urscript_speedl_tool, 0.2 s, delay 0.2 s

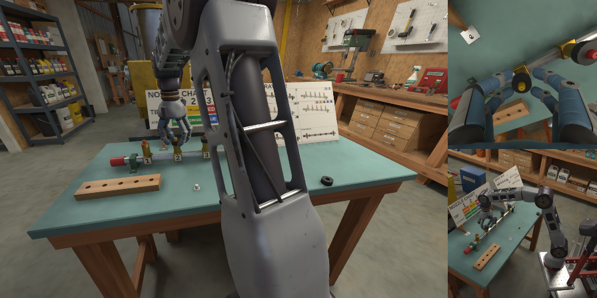R -177 269 588, 0 100 -1, 96 0 -27, 32, tips 19 -23 146, 18 25 146, -18 22 146, -18 -24 146. Base. Head -47 27. Camera 366, 0 46 89, 100 0 0

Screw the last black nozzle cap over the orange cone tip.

speedl(in_tool([-0.001, 0.034, -0.098, 0.00, 0.02, -0.22]), a=5)
rq_move(169)
set_thumb([0.000, -0.012, -0.001])
set_index([0.000, 0.011, -0.001])
set_middle([0.000, 0.010, -0.001])
set_ring([0.000, -0.009, 0.000])
set_base([0.000, 0.000, 0.00])
set_head([0.00, 0.00])
